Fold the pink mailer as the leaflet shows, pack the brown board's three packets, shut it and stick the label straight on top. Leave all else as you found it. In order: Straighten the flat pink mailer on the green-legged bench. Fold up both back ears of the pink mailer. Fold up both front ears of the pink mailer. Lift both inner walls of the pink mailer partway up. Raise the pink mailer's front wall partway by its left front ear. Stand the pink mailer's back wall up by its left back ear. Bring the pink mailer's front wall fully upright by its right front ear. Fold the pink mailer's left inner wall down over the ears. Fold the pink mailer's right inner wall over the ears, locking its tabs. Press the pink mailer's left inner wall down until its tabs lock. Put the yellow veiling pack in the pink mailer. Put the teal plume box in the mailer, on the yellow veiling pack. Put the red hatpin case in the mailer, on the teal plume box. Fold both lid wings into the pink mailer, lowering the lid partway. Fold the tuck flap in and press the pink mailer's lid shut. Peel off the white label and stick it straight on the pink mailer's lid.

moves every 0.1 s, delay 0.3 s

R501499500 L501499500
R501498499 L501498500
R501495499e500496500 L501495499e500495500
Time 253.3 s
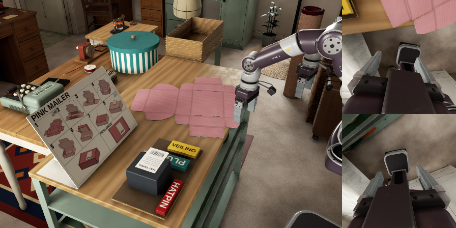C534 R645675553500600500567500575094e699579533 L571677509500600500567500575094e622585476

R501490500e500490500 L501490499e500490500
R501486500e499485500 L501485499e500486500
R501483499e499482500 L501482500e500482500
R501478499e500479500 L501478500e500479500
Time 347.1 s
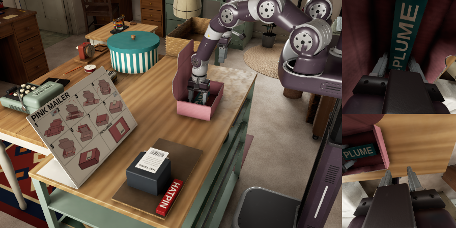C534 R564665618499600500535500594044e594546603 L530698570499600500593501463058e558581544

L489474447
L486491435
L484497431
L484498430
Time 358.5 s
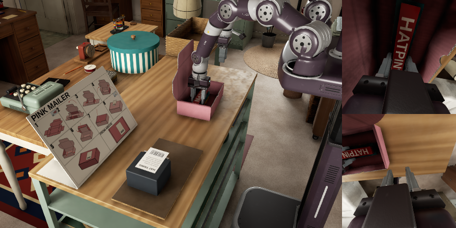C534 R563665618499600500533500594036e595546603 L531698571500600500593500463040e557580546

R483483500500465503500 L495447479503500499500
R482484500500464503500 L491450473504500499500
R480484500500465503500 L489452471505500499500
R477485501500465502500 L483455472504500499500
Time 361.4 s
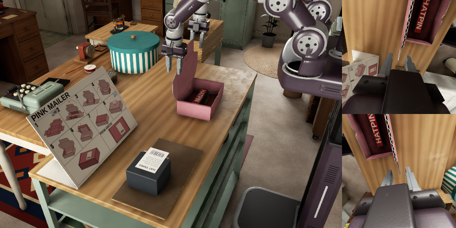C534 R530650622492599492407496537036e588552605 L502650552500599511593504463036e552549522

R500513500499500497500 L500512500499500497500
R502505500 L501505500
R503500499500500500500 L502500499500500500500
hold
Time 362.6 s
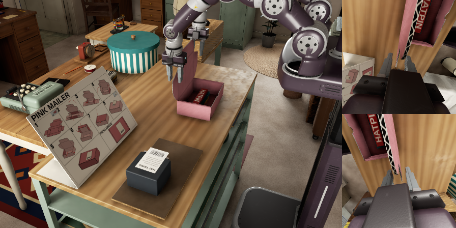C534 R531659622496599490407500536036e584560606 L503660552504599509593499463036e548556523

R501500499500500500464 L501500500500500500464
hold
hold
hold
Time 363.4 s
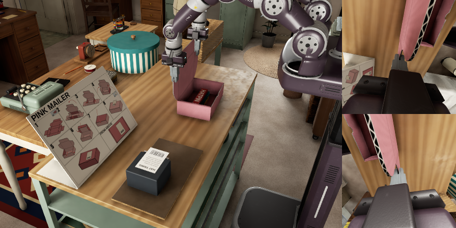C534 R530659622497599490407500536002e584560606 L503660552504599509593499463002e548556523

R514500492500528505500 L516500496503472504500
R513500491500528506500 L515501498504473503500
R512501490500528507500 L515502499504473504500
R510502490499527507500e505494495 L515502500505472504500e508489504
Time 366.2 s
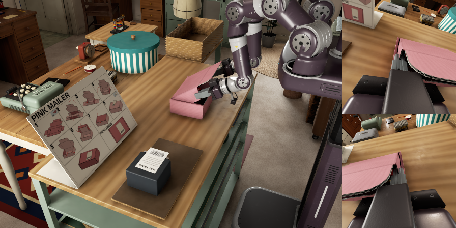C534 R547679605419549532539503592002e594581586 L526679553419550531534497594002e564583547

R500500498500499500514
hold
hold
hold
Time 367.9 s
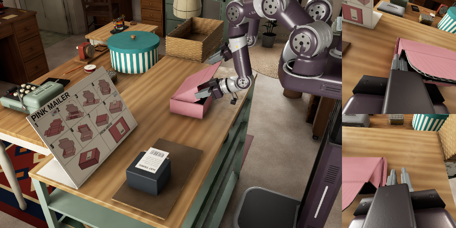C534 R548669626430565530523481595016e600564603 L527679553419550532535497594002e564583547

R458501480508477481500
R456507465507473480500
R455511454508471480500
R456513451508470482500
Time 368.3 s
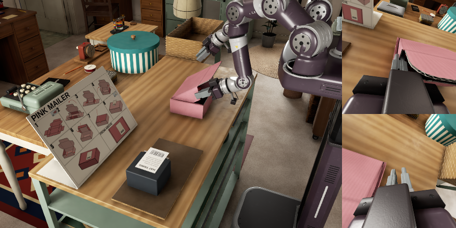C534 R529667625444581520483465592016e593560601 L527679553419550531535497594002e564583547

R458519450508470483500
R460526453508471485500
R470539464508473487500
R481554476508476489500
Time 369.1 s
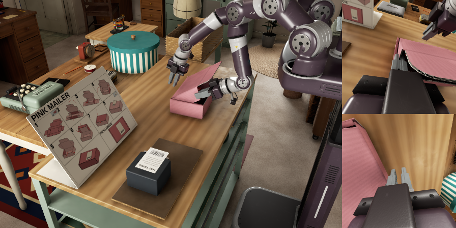C534 R499691595476597509413474542016e573594585 L526679553419550531535497594002e564583547

R501501500
hold
R501500500500500500500
hold
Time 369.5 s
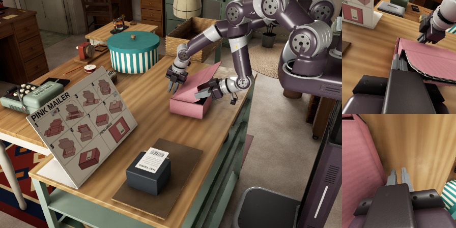C534 R499698594476596510410474535016e574608584 L526679553419550531535497594002e564583547

hold
hold
hold
R503498500
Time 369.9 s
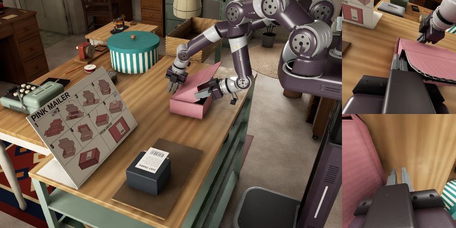C534 R499699594476596510410474535016e574610584 L526679553419549531535497594002e564583547

R504498500
hold
hold
hold
R508496497500500500484
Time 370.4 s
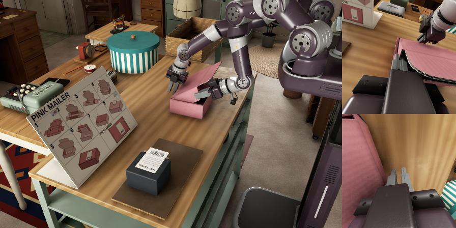C534 R499698594476596510410474535016e574608584 L526679553419549531535497594002e564583547

R514494494
R514497495
R510502497
R505503498
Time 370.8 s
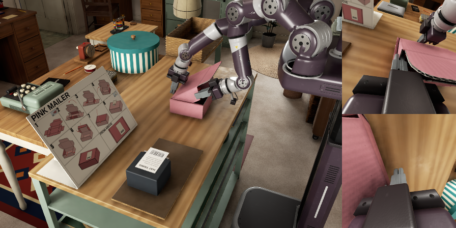C534 R501698593475596510410474535000e573605584 L526679553419549531535497594002e564583547

hold
hold
L500500500500500500516
hold
hold
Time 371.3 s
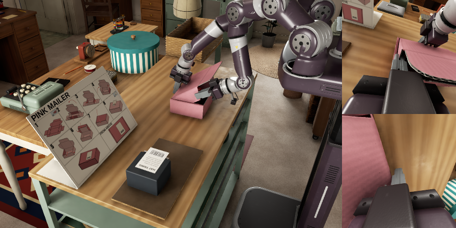C534 R504697592475596510410473535000e573600583 L527679553419550532535497594002e564583547

hold
L503497499
L513491495
L521486488
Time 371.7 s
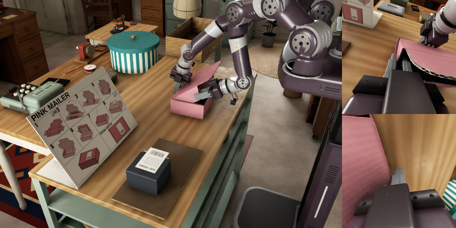C534 R504698592476597510410474535000e573600583 L526680553419550532535497594018e564583547

L512485471
L499486456500500499500
L500479456499502494500
L510470467497505488500
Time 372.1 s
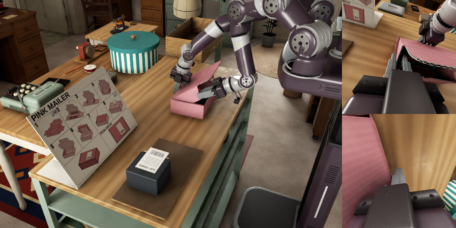C534 R504698592476597509410474535000e573600583 L532676549419550532535497594018e564580545

L525463488497507484500
L535461509497509482500
L536469531500510484500
L530480547503510487500
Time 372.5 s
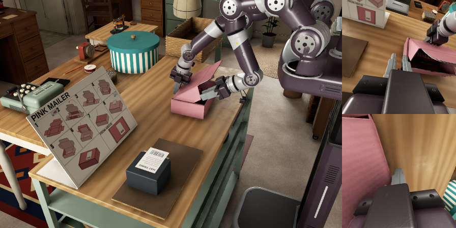C534 R504698592476597509410474535000e573600583 L533667535426558533538495593018e555570530

L523489558506509490500
L519494558507509492500
L514497545506507494500
L509498528504505497500
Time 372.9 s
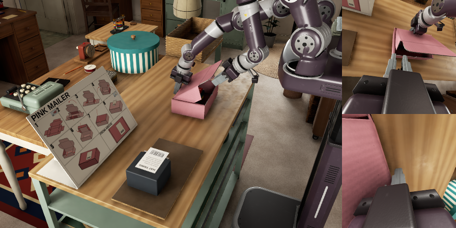C534 R504698592476597510410474535000e573600583 L546655545445573542547486587018e567545530

L506498514
L504498506501501499500
hold
hold
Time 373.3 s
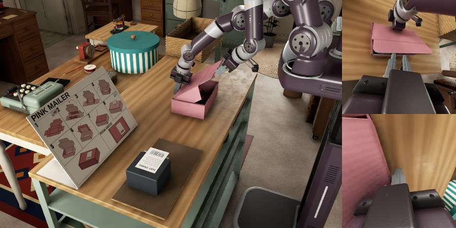C534 R504698592476597510410474535000e573600583 L551654565456573552554475580018e576542537

hold
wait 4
L497501501500501501482
L493503502499501501500
L495509502499501501500
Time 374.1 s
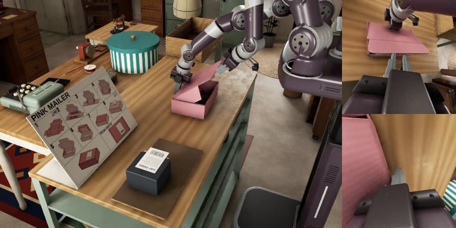C534 R504698592476597510410474535000e573600583 L552653565457573553554474580018e576541537

L500515501
L501518500
L500518500
L498519502
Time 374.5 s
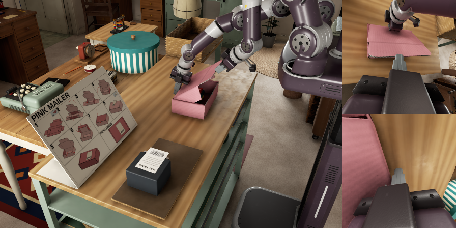C534 R504698592476597510410474535000e573600583 L550656566457573553556476579000e573545538

L497521503
L496524503
L497526503
L498526502
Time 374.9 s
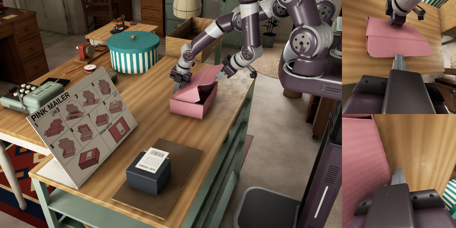C534 R503698592475596510410473536000e573601583 L551664565457573553556476579000e570553542

L499523502
L500514501
hold
hold
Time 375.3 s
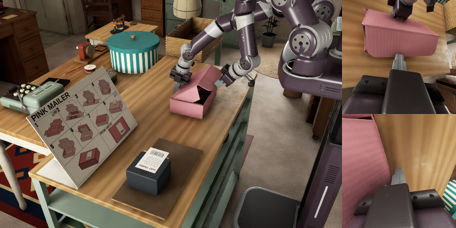C534 R504698592476597510410474535000e573600583 L551675566457573553556476579000e567565545

hold
R504502499500501500500 L497503502
R504503499500502500500 L493508504
R504504499 L490512505499500498500
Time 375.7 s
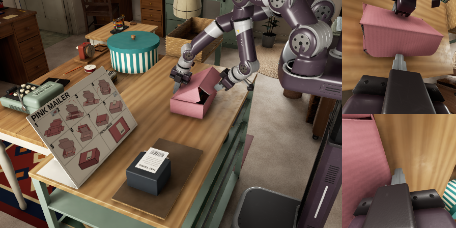C534 R504698592475596510410474535000e573600583 L550677566457573553556476579000e567566546

R504505499 L488514506497499496500
R503508499 L487514506494498493500
R503510500 L489512505491497490500
R502509500500501500500 L494510503488496488500
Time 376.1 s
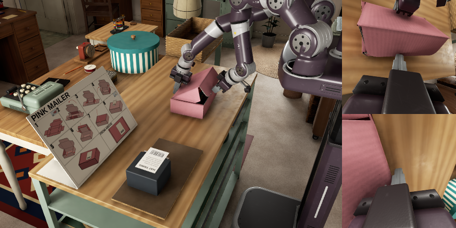C534 R504698592475596510411473537000e573600583 L547681567458575552555475580000e565569546

R502510500 L499509501487496487500
R501512500501500501500 L503507500487497487500
R500512501501500503500 L505505498488498489500
R498511502502501505500 L507502497493499493500
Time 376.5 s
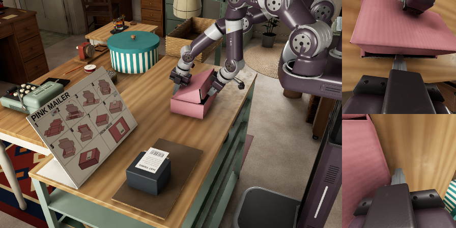C534 R503700592476597510411474537000e574604583 L544687568470588536546480586000e563566546

R498508502503501507500 L509500497
R497506502503500508500 L513496495
R497505502503500507500 L517494493
R499505501503500505500 L512496495
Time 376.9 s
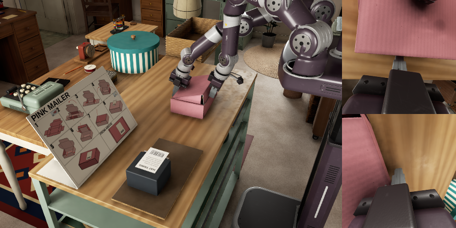C534 R502703593472595512412469537000e574606583 L547689568480594526543485589000e564564547

L505499498
hold
hold
R504488499 L510487485500500500526
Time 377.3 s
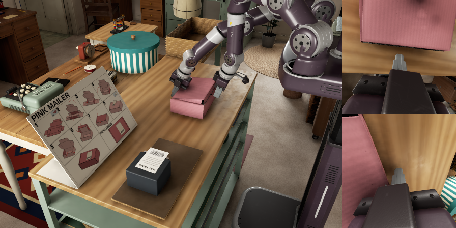C534 R501703593467593514414464536000e575606582 L551687566479594526543485589000e566563547

R509472497500503502500 L516477470501498501500
R516456494497514501500 L503481466505488505500
R524451491493526499500e511451494 L484492468511478510500
R527458490490536497500e511459493 L473497469513474513500e491511493
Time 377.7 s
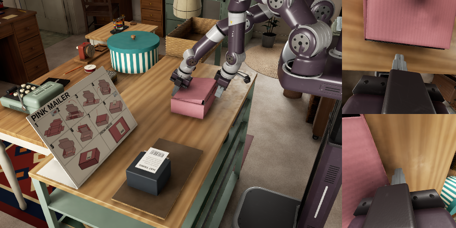C534 R502700593467593514414464536000e575603582 L553684562479594526542485589015e567561546

R528468491488541496500 L470498469513473513500e486523487
R530478490488543496500 L470498469514473513500e484526488
R531484489488543496500 L470497468514472513500
R534489487487544495500 L471497467514472514500
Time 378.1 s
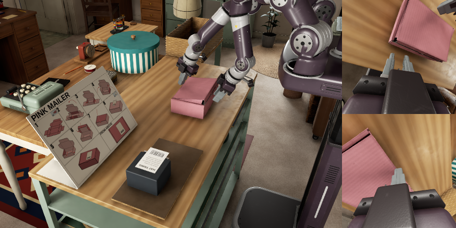C534 R513681589476596516442473577000e579579579 L545680547454584530512473595026e562563539

R535493486487544495500 L472497466514472514500
R535498485487544496500 L473496466514472514500
R533503486488541496500 L473496465514472514500
R521511491492526497500 L473497465513472513500
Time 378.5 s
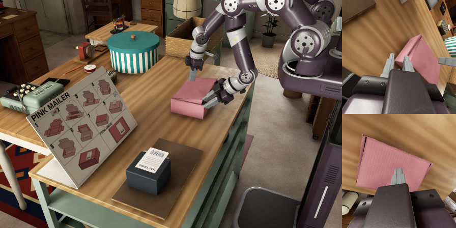C534 R527676584490599509499491600000e583570578 L532679533430568522482453587026e556574534

R509518496496511498500 L473497464514472513500
R503522499499503499500 L474497465514472514500
R503523500 L475496464514471514500
R503520499 L476496464514472513500
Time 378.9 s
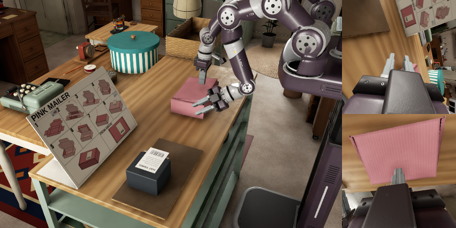C534 R536679580496600501538501593000e584568579 L522678520415552505464435567026e554581530

R502515500 L478497464513472513500
R502509500 L478497464513472513500
R501501500 L478497464514472513500
R501488500 L478498464514472513500
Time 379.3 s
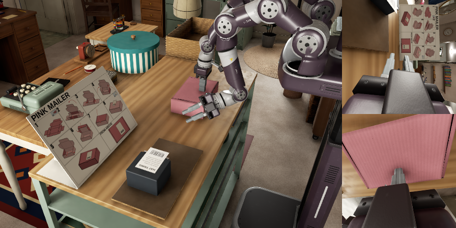C534 R536689580496600500539501592000e582577579 L510677503410535474458415531026e550589526

R499475501498500501500 L479498465514472513500
R489468506489500504500 L480498464514472513500
R478468512479499507500 L482499467514474512500
R470471516474499509500 L486499476511480510500
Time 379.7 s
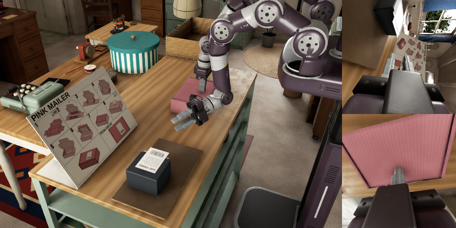C534 R536686580496600500539501592000e582576579 L501676490419527449467406502026e547591522

R468476517473499510500 L492499486507487506500
R475482513478499508500 L497499493503493503500
R486488508486499506500 L500499497
R494494503493500503500
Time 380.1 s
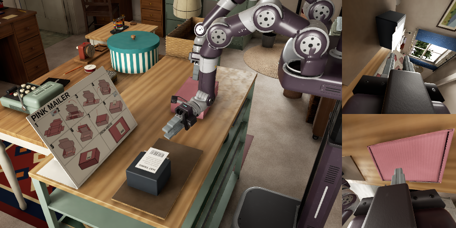C534 R524673585485593466536537586000e584573594 L493676477436527428487404476026e542592516

R499497501
hold
hold
hold
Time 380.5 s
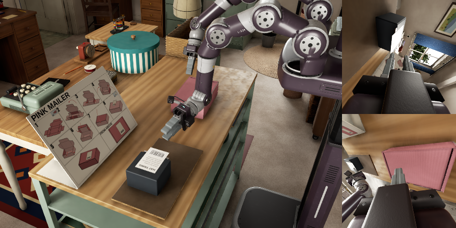C534 R520670588481587454533550580000e583576598 L493676477437526427488404475026e542593516

hold
hold
L501498501
hold
hold
